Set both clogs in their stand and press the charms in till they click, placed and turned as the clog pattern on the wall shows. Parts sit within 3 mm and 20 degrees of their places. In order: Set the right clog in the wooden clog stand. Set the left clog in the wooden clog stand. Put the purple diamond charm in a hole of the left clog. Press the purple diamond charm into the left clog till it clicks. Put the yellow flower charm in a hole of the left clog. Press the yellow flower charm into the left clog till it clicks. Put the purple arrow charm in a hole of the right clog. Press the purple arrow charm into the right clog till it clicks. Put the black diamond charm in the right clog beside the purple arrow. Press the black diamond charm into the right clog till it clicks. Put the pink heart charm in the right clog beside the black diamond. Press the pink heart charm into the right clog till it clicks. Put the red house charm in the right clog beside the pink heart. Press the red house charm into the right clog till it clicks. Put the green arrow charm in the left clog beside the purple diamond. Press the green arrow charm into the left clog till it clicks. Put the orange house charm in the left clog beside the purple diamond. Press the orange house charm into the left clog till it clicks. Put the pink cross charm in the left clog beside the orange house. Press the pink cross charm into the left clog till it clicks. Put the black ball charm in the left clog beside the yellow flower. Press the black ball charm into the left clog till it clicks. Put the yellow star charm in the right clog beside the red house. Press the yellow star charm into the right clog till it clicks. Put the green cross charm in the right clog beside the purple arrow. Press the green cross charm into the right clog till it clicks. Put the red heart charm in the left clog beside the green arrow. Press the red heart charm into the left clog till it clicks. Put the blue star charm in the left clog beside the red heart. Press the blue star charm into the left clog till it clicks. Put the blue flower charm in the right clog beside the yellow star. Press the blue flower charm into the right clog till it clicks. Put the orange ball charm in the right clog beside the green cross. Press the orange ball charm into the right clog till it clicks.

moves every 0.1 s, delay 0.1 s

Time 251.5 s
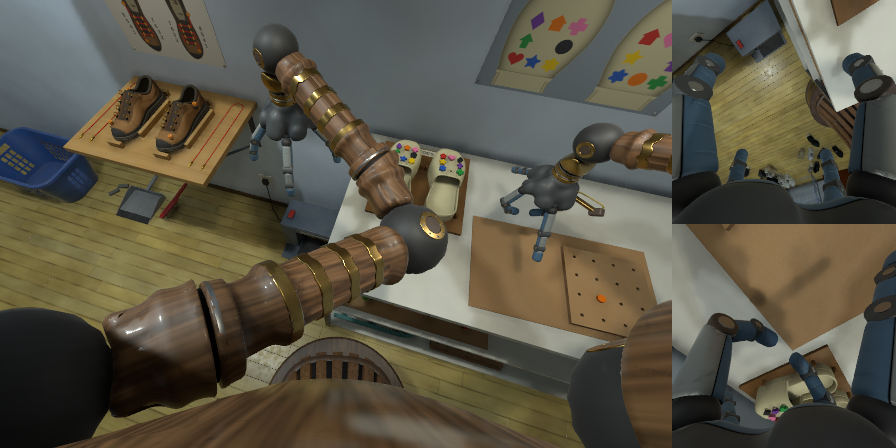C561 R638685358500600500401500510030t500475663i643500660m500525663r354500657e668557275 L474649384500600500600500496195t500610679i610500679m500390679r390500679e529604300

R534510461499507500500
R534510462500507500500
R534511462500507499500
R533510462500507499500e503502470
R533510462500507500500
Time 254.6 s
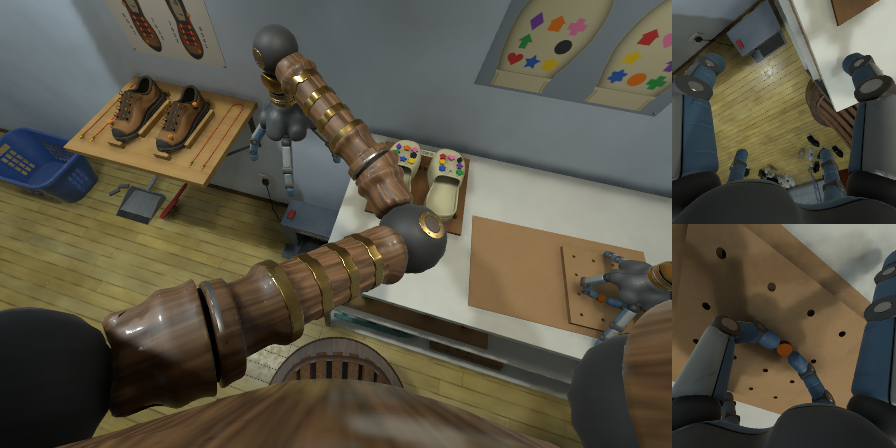C561 R688710305500600500411500546022t500479663i643500660m500521663r354500657e671569228 L473650384500600500600500496195t500610679i610500679m500390679r390500679e529605301

Rt500501500m500499500
Rt500501499i501500499m500498498r503500503
Ri499500500r506500505
R499496499i499500501
R499491499t500501499i499500500r503500503
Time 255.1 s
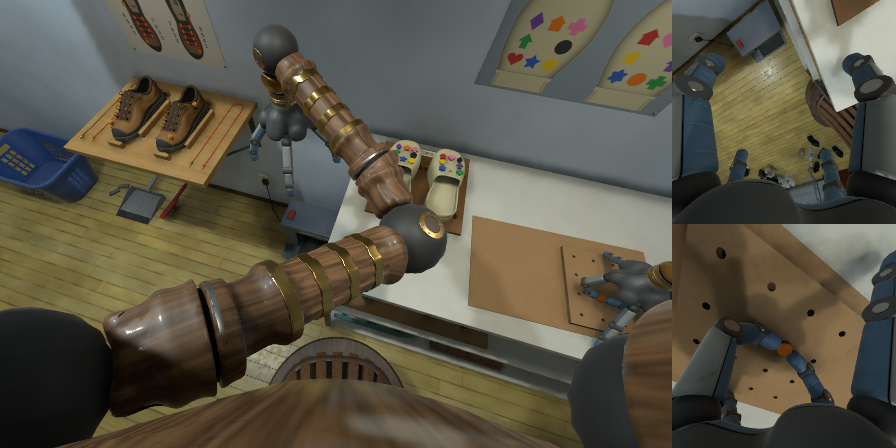C561 R688710305500600500411500546019t500481663i640500663m500520663r359500662e671569228 L473650384500600500600500496195t500610679i610500679m500390679r390500679e529605300

R499487499i501500499r504500503e501490503
R497484500500501500500e501489504
R491478508500503500500i497500502r502500502
R482474517500506500500i496500503r501500501
R473476527500509500500
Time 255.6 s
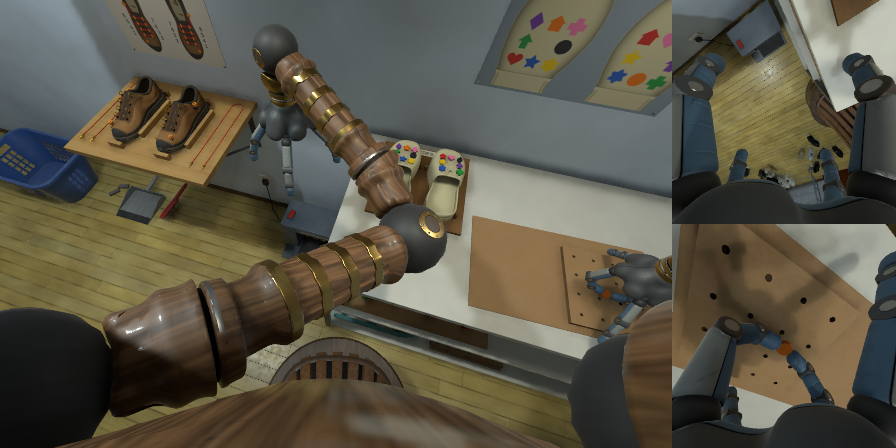C561 R685701307500600500413500549019t500481663i639500663m500520663r361500664e671563228 L473650384500600500600500496195t500610679i610500679m500390679r390500679e529605301

R467481534500511500500r499500499
R464485537500512500500e502496532
R463487538500512500500r500500499e501497536
R463488537500511501500e500501535
R462488537500511501500r502500501e499504534
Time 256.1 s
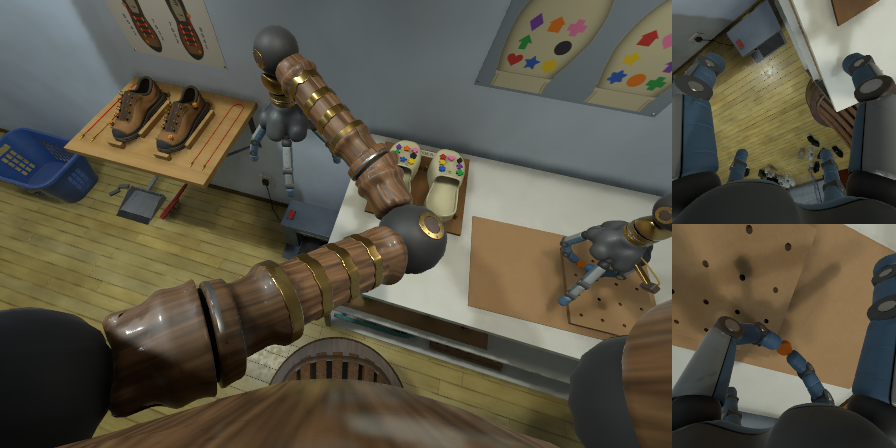C561 R668693326501600500425501567019t500481663i637500665m500520663r362500664e672558242 L474650384500600500600500496195t500610679i610500679m500390679r390500679e529605300

R463487537500512500500e497503537
R462488537500512500500e496503539
R462488538500511501500e495506538
R464488538500511500500e493504540
R462491537501511500500e492506540
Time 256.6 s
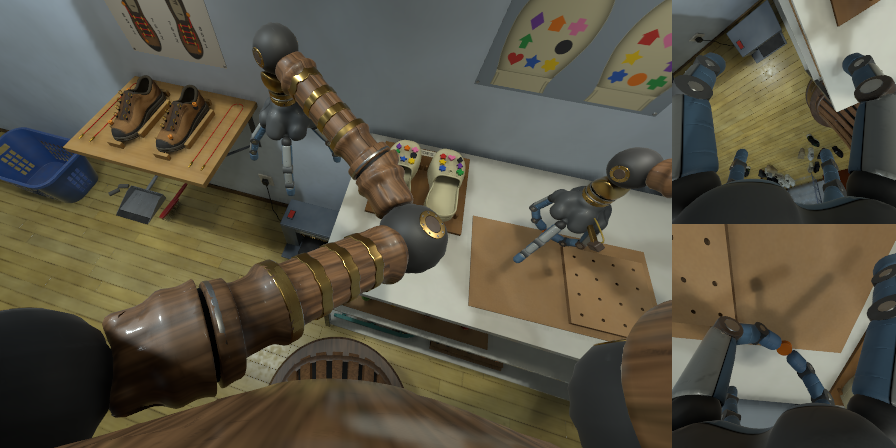C561 R648686347500600500442500582019t500481663i637500665m500520663r363500665e671558261 L474649384500600500600500496195t500610679i610500679m500390679r390500679e529604300

R462489537501511500500e490505539
R463490537501512500500e488506541 Le499500501
R463494537500512500500e486509541
R463493539501511500500e484509543
R462496538500511500500e481511543
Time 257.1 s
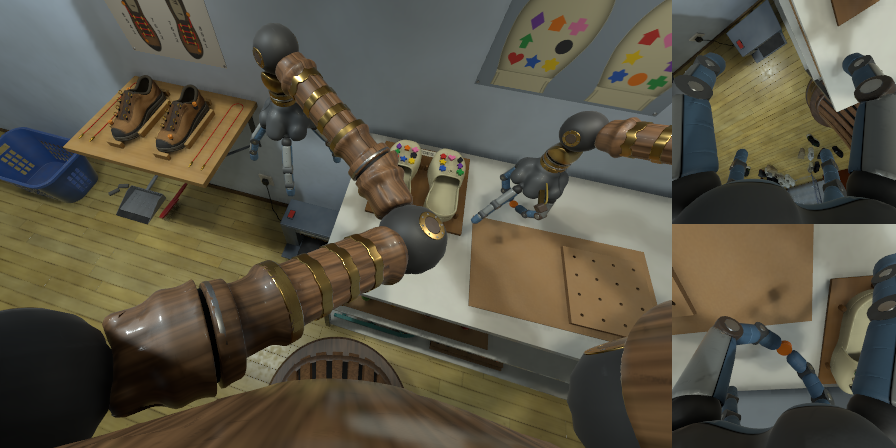C561 R628682368500600500462500592019t500481663i637500665m500520663r363500665e665560282 L474649384500600500600500496195t500610679i610500679m500390679r390500679e529605300

R462496538501512500500e479509542
R462496538501512500500e477510541 Le499501502
R462496538501512500500e475511540
R462497537501511500500e473511539
R464498536501511500500e471510538
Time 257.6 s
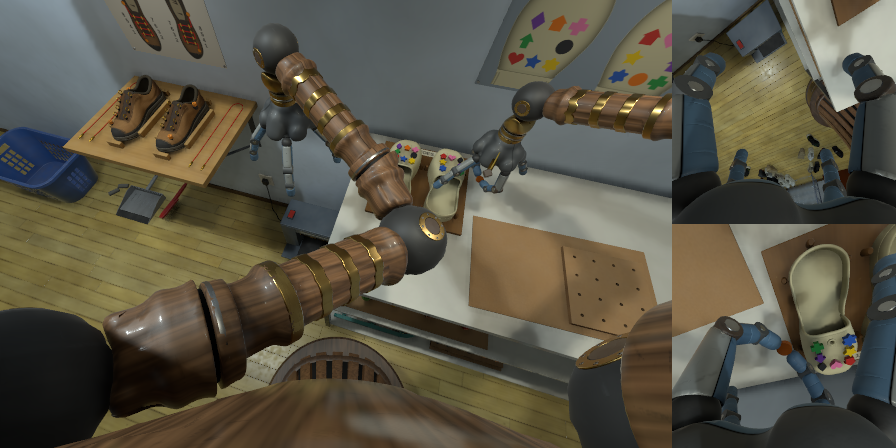C561 R608681390500600500484500599019t500481663i637500665m500520663r363500665e654564304 L474649384500600500600500496195t500610679i610500679m500390679r390500679e529605299

R467498533501511500500
R475501525501510500500
R484505514501507500500
R493503506501504500500
hold
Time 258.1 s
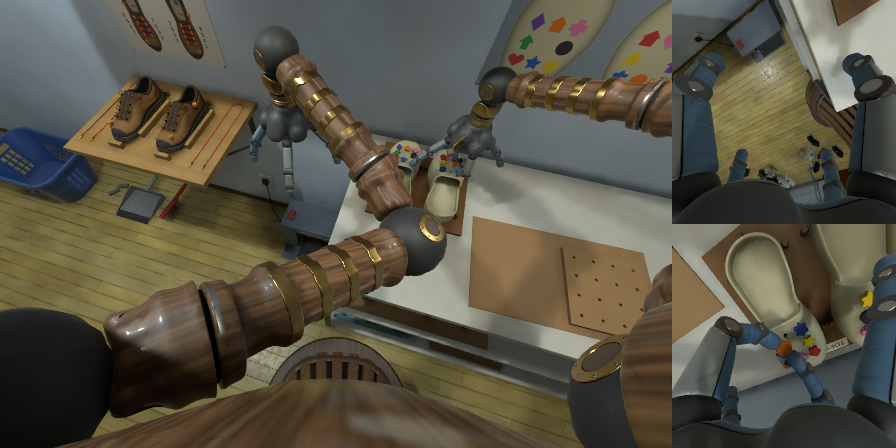C561 R595683403500600500502500600019t500481663i637500665m500520663r363500665e642569319 L474650383500600500600500496195t500610679i610500679m500390679r390500679e530605299

R499499498
hold
hold
hold
R499504499
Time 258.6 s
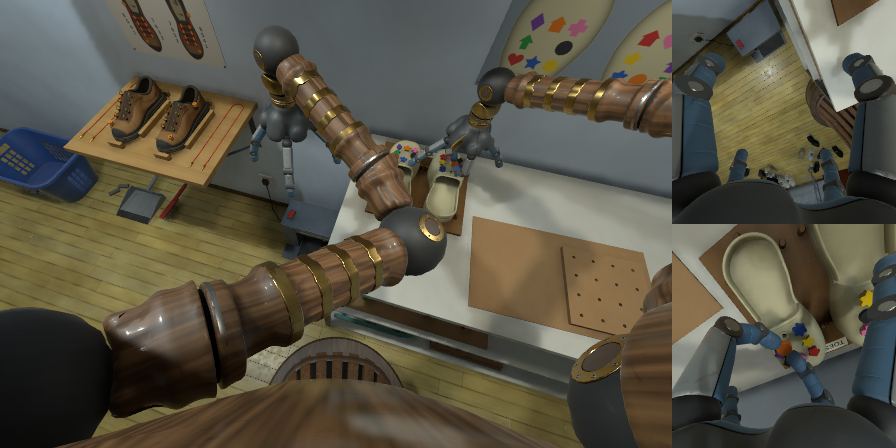C561 R595683404500600500502500600019t500481663i637500665m500519663r363500665e641570320 L474650383500600500600500496195t500610679i610500679m500390679r390500679e529605299

R499509499
R498511498
R499509499
R499506499e495505505
R499504499
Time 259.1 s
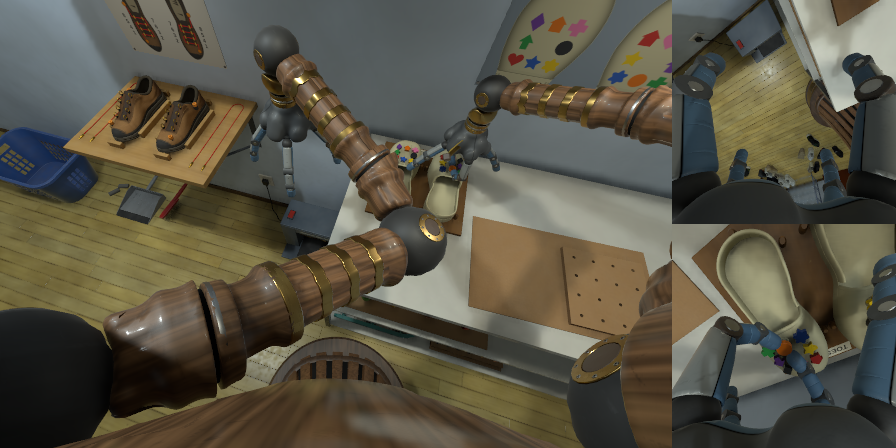C561 R595688403500600500502500600019t500481663i637500665m500519663r363500665e640573320 L474650383500600500600500496195t500610679i610500679m500390679r390500679e529605299

R499503499
R499503499
hold
hold
hold
